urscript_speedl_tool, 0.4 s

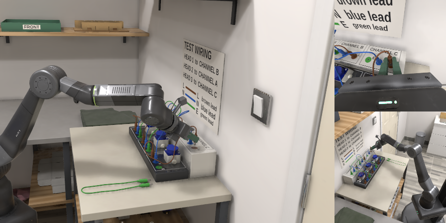R 115 495 1209, 66 58 47, 58 0 -82, 12. Base. Camera 636, 1 31 95, 100 -4 0

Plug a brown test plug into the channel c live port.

speedl(in_tool([-0.029, -0.001, 0.020, 0.00, 0.00, 0.00]), a=5)
rq_move(255)
set_base([0.000, 0.000, 0.000])
